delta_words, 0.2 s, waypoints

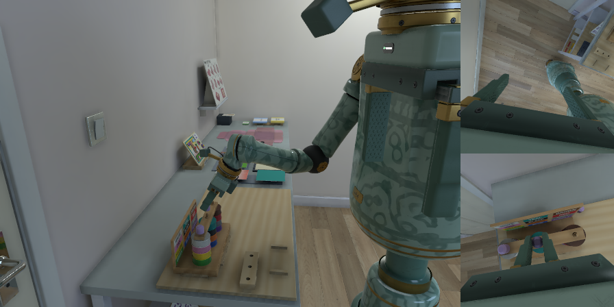R -84 443 864, -52 85 8, 15 0 99, 21. L 152 111 274, 0 100 0, 1 0 100, 110. Base. Camera 611, -1 31 95, 100 3 0

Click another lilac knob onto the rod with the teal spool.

R down 6 close 10 L right 0 tipaway 0
